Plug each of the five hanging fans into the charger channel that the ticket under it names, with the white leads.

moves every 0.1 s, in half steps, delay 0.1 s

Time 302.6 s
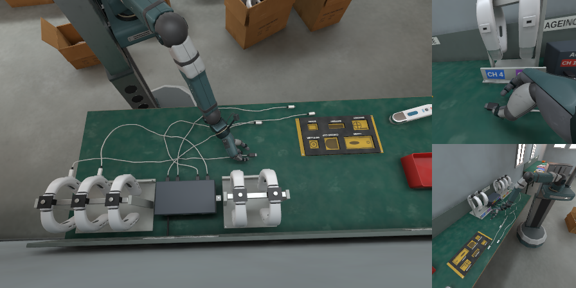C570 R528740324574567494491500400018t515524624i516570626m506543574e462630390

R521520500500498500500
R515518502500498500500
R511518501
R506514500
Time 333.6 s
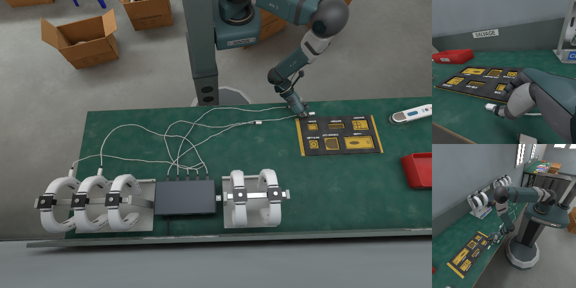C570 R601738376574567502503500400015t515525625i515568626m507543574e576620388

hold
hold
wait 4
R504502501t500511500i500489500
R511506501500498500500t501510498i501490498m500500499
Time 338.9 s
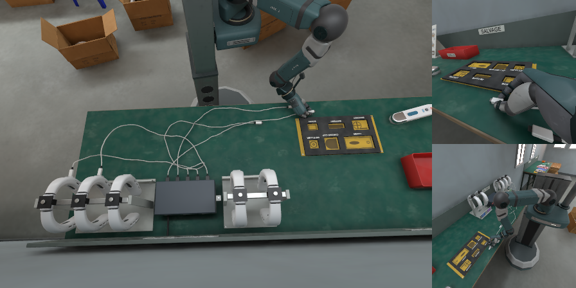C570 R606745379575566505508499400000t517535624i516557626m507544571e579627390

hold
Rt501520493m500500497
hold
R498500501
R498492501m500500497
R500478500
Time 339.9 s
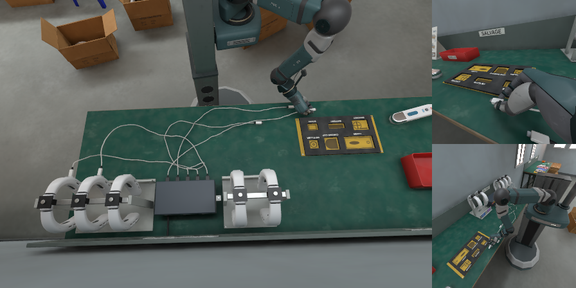C570 R605737379574567505507500400002t516534625i516557626m507545563e577618390

R439472465500518500500
R426480456500522500500
R423484455498524501500
R421484454498524501500t500512496i502487496
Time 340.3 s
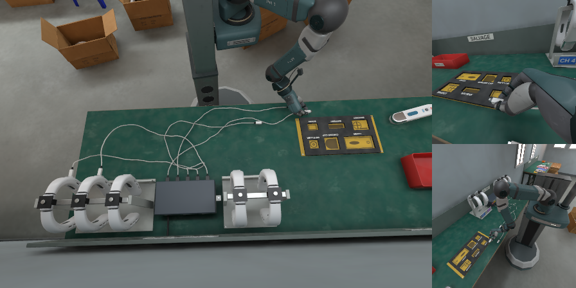C570 R592731371574567495494500400002t516534625i516557626m507545563e568614382

R421484454499524503500t500511497i502488497
R421484454501524502500i502488496
R419484454500526500500
R421484454498526501500
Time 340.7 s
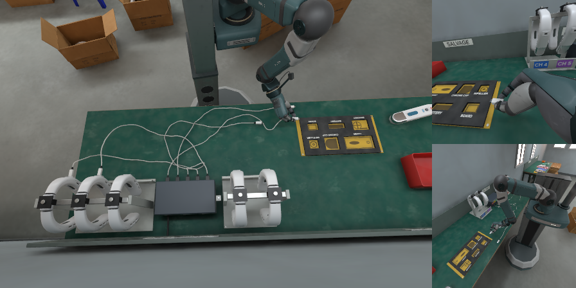C570 R576728361571568482476499403002t515534625i516557627m507545563e555610375

R421484454498524501500
R421484454500524500500t502511496
R421484454500524500500
R420484452499524503500
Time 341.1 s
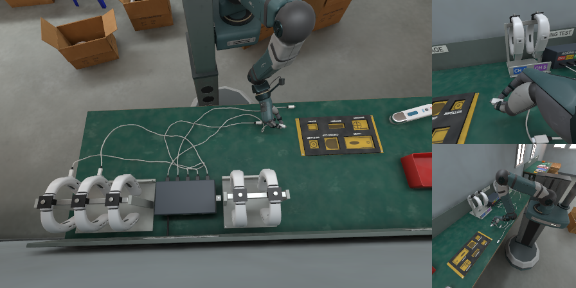C570 R559724351567568469459499409002t515534625i516557626m507545563e541606370

R421486454499524503500t501511497
R421484454500524500500
R421484454500524500500
R420482452499522503500
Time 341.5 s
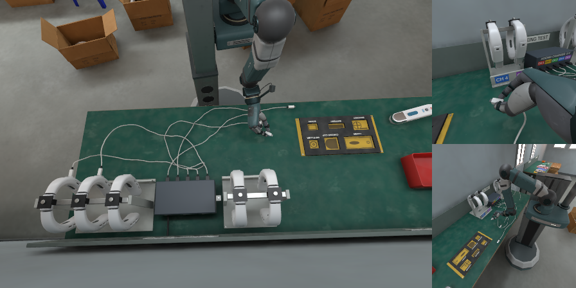C570 R543721341560568458444499417002t516534624i516557626m507545563e527602369

R424484457499520503500
R450490474501512502500
hold
R496500499
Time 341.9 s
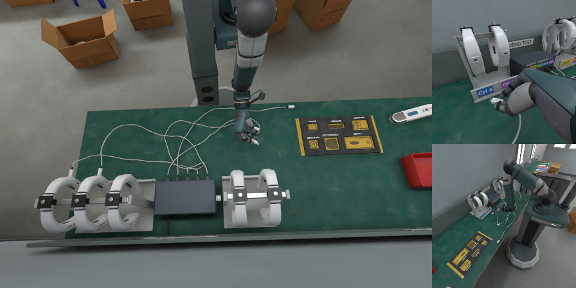C570 R530719333555568452435498424002t516534625i516557626m507545563e519598369

hold
hold
hold
B503500496
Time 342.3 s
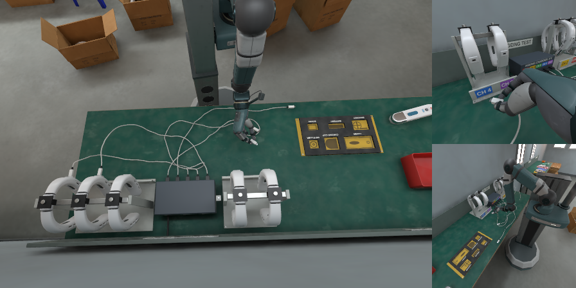C570 R530719333554568451435498424002t516534625i516557626m507545563e519598369

B511500487
B522499472
R502500499 B534499457
B545498446
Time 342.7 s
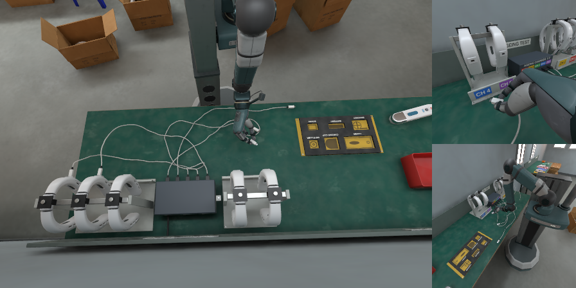C570 R530719333553568449432498427002t516534625i516557626m507545563e520598369

R500500500500500500500t502512497i501490497 B553497437
R500500500 B558496429
B560496426
B561496426
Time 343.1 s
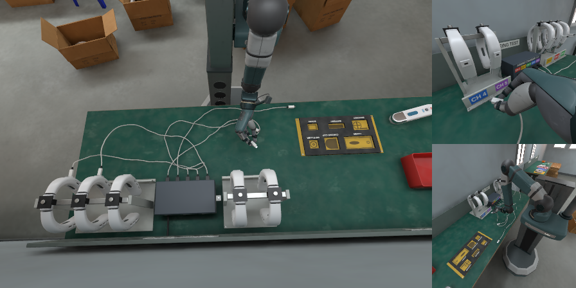C570 R530719331541568439418498443002t517535625i516558627m507545563e530598368

Rt501510497i502488496 B558496429
B553497435
B546497444
B538498455
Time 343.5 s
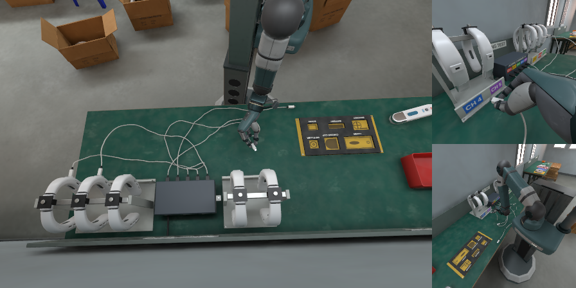C570 R531719329529569433409497458002t517535625i516558627m507545563e536598366

B527499468
R500500500 B514499484
B506499491
B508499484
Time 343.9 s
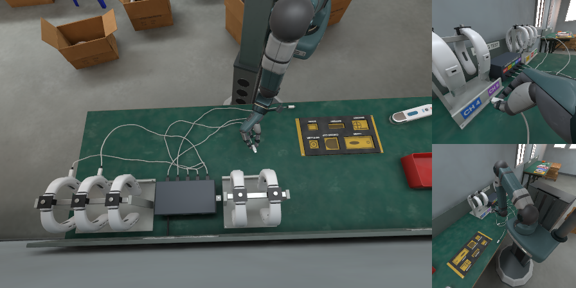C570 R532719327522569431405497468002t517535625i516558626m507545563e540598364

B518499468
B528498452
B535498442
R498500501 B539497435
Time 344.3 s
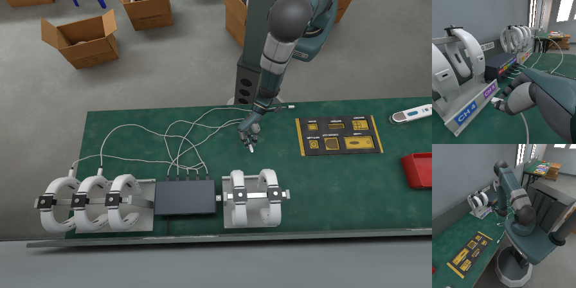C570 R527719328514568429402498478002t517535625i516558626m507545563e540598363

Rt499510496 B541497432
B539497434
B536498441
B530498450
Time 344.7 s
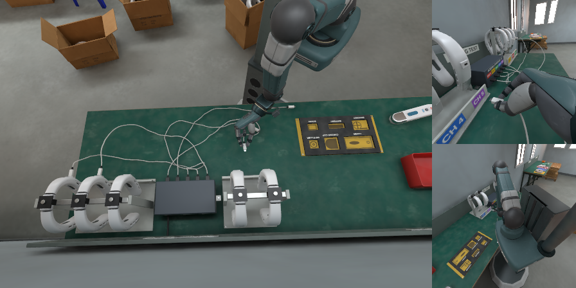C570 R522719329501569427400498496002t516534624i516557626m507545563e541598362

B522499463
B512499478
R500498500
hold
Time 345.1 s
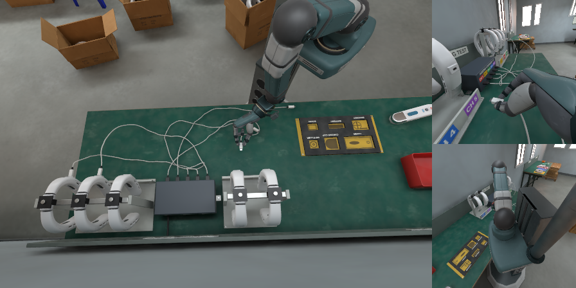C570 R519719330493569428400498507002t516534624i516557626m507545563e541598361

R500500500
hold
hold
hold
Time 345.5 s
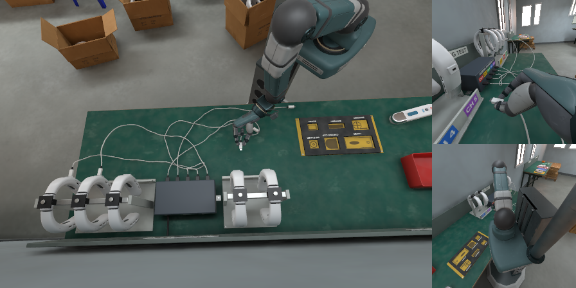C570 R519719330493568427400498507002t516534624i516557626m507545563e541598361

hold
hold
R488468489498500501500
R474438477497500503500t501514496i503486495
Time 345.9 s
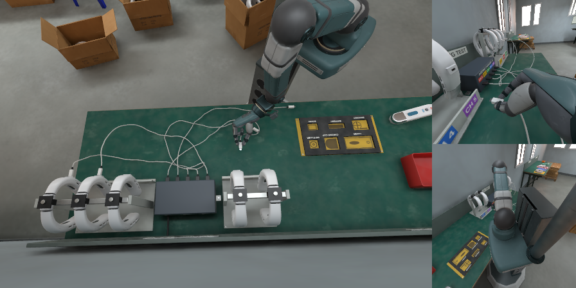C570 R518718330493568427400498508002t516534624i516557626m507545563e542596362

R472428469497500503500
R475436466497498503500i502485495
R481454458498496501500t501514496
R489474451498494501500
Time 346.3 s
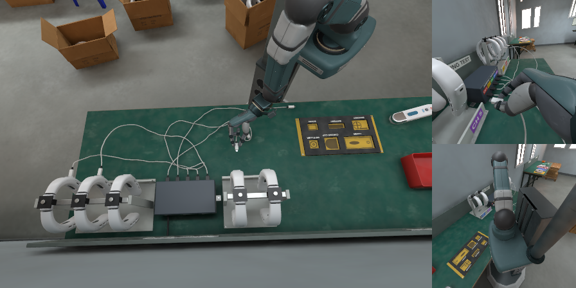C570 R512704324492566426400496507002t516535624i516557626m507545563e549584365

R497490449498492501500
R500498452500492500500
R502502460500492500500
R503502468
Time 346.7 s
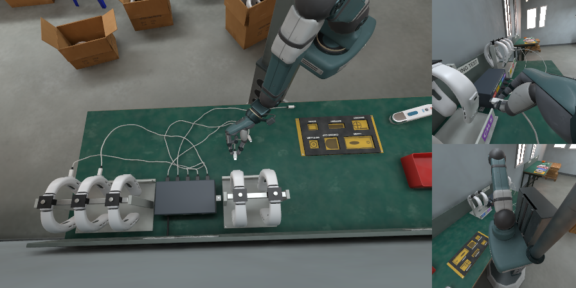C570 R512702314496566425400496502002t516535624i516557627m507545563e551584363

R501500477500496500500
R500498481
R501500489500498500500
hold
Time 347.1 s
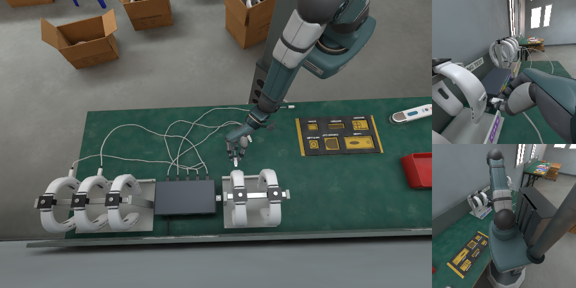C570 R512702308498566425400496499002t516535624i516557627m507545563e552584361

hold
hold
hold
R499498496498500501500
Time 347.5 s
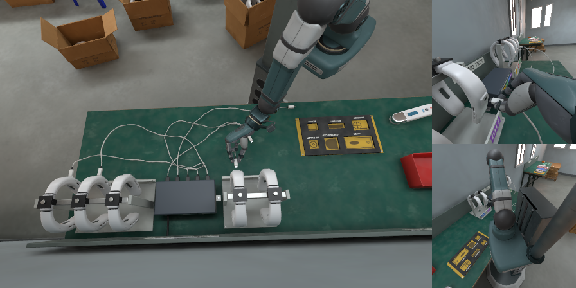C570 R512702308498566425400496498002t516535624i516557627m507545563e552584361

R500498494
R501498491496500501500
R501498491
R500498492498500501500
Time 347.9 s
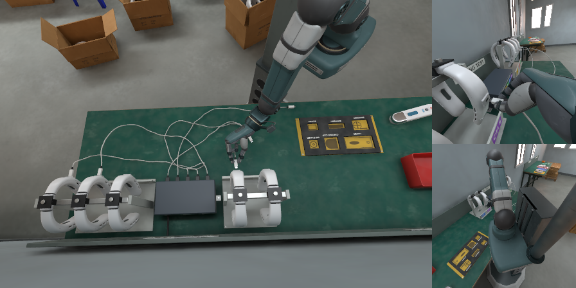C570 R512702307498564424400495498002t516535624i516557627m507545563e552585360

R500500494
R501500496
R501500496500500500500
R500500494
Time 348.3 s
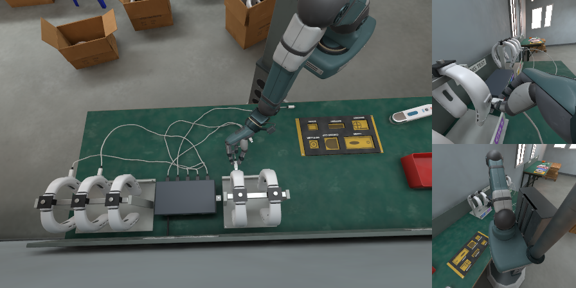C570 R512702306498564423400495498002t516535624i516557627m507545563e552585360

R500500494498500501500
R501500496t502517494i503482493
Rt503520493i504479492
Rt503522491i504477490
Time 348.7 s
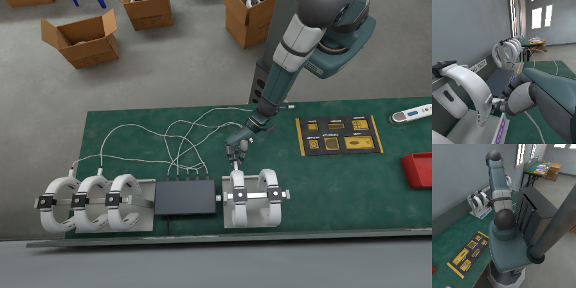C570 R512702305498563423400495498001t515535624i516557626m507545563e552586360

Rt503524490i504474488
Rt504526489i502471486
Rt505527488i503470485
Ri505471486
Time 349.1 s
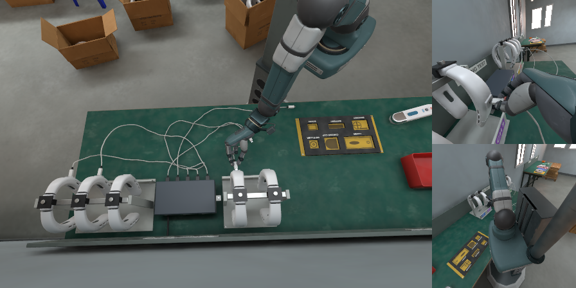C570 R512702305498563423400495498000t515536624i516557626m507545563e552586360

hold
hold
R501500496
R500500494
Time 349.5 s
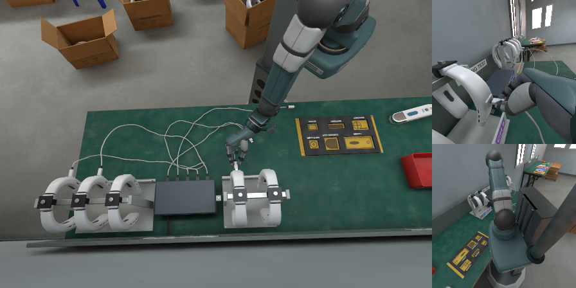C570 R512702305498563423400495498000t515536624i516557626m507545563e553586360

R500500494496500499500
R501502496490504501500
R501502496484504501500
R503502495481506500500
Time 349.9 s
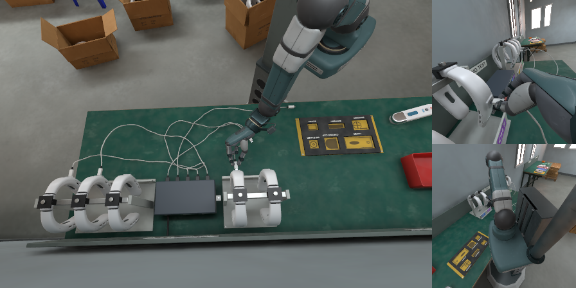C570 R512701305497560420400495500000t515536624i516557626m507545563e552588358

R503502497481506500500
R501504497480504502500
R501504496478504503500
R501504496477504501500
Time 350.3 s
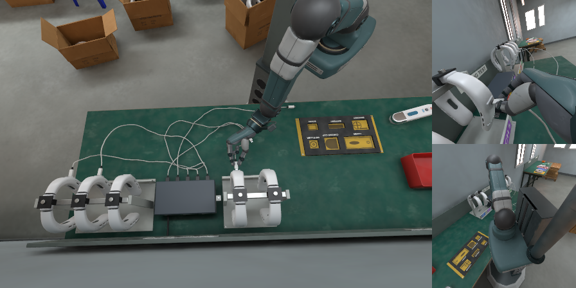C570 R512702305494548412400495504000t515536624i516557626m507545563e549594356

R501504496475504499500
R501506496475504499500t507527488
R501506496484502501500
Rt503527488i506469485
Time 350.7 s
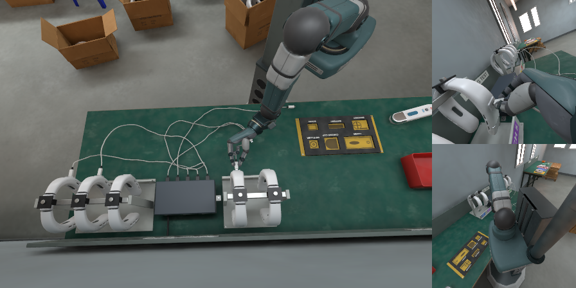C570 R513702304491533406400496508000t516536624i516557626m507545563e547601353

hold
R499500496498500501500
hold
hold
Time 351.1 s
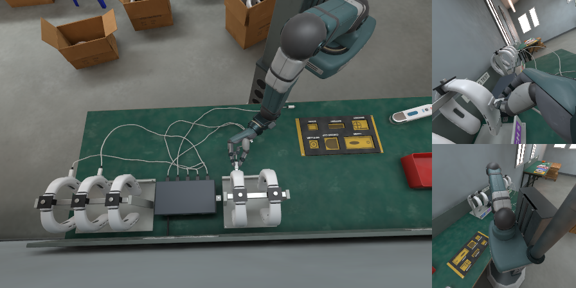C570 R513702304491532406400496508000t515536624i516557626m507545563e547601353

hold
hold
hold
hold
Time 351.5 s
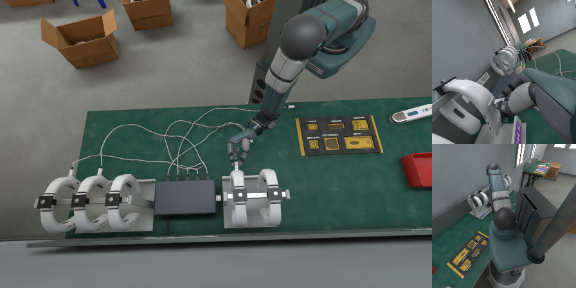C570 R513702304491532406400496508000t513536624i516557627m507545563e547602353

hold
hold
hold
hold
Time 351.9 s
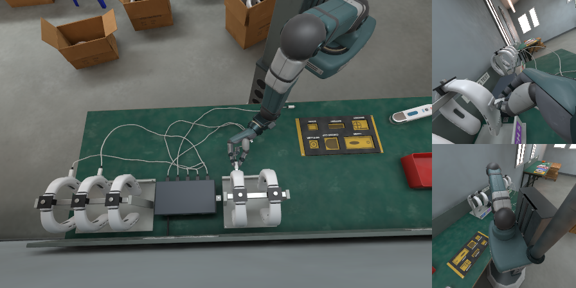C570 R513702304491531406400496508000t513536624i516557627m507545563e547602353

hold
hold
hold
R500500500
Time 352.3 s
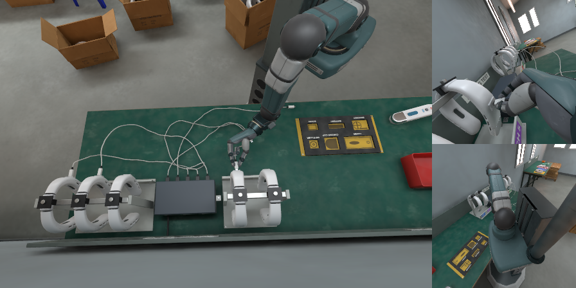C570 R513702304491531406400496508000t512536624i516557627m507545563e547602353

hold
hold
Rt506520493i504476490m500500499
R499500498t505513496i502484494
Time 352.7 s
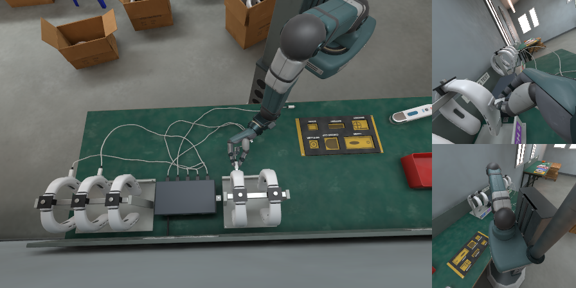C570 R513702304491531406400496508000t512536624i516557626m507545563e547602353

R499500496t505513496
Rt504515495i503483494
Rt504518494i504480493
Rt504521493i504477491
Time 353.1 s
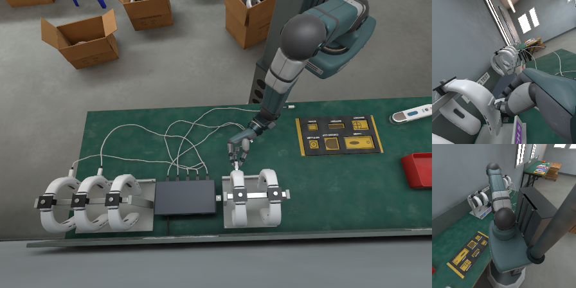C570 R513702304491531406400496508001t514535624i516557626m507545562e547602353

Rt503523491i503474488
Rt504526490i501472487
Rt505528488i503469485
hold
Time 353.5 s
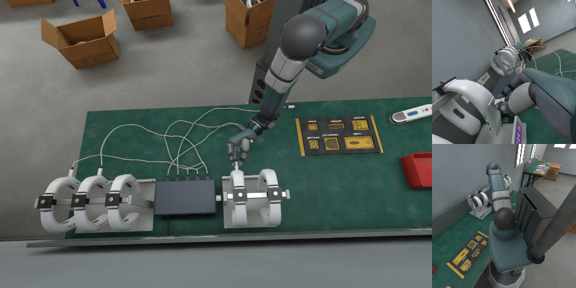C570 R513702304491531406400496508000t512535624i517556627m507545562e547602353

hold
Ri505470485
hold
Rt506527489i504471486
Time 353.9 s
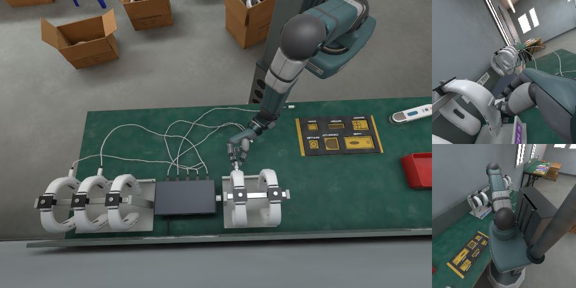C570 R512702304491531406400496508000t512536624i517556627m507545562e547602353

R501500502t506525491i505473488
R499500504t506523492i504475489
R500500506500502500500t505519493i503479491
R500500506t504513496i502486495
